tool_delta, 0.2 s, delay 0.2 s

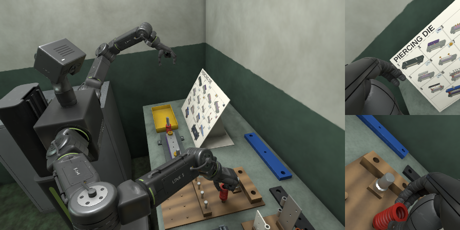R 129 598 439, 0 100 0, 98 0 19, 22, tips 13 21 104, 20 56 105, 5 56 105, -8 34 50, -18 33 45. L -61 346 1078, 0 100 0, -98 0 -19, 65, tips 13 0 104, 20 -78 105, 5 -78 105, -8 -34 56, -18 -33 50. Base. Camera 680, -5 54 84, 100 9 0

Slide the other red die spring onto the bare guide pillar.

R557460438500500500485t501514496i499494498m499492497r500501498l500501499 L500500500500500500501t500501500i500499500m500500500r500500499l500500499 B500500500
